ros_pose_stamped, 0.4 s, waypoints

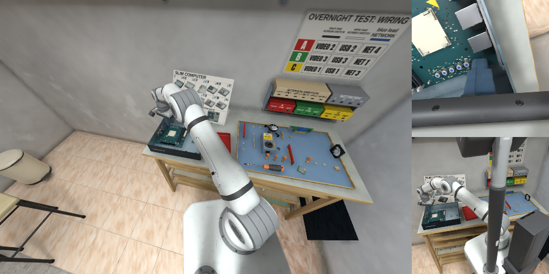R 693 312 886, -1 -1 -100, 60 80 -1, 0. Base. Camera 0 141 1536, 64 -8 -76, -12 -99 0
pose: {position: {x: 0.6932, y: 0.3119, z: 0.8862}, orientation: {x: -0.316, y: -0.949, z: 0.004, w: 0.002}}
gripper: {position: 0.0000}
base: {forward: 0.0000, left: 0.0000, turn_left: 0.000}

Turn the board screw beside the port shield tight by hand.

pose: {position: {x: 0.6927, y: 0.3117, z: 0.8839}, orientation: {x: 0.101, y: -0.995, z: 0.002, w: 0.002}}
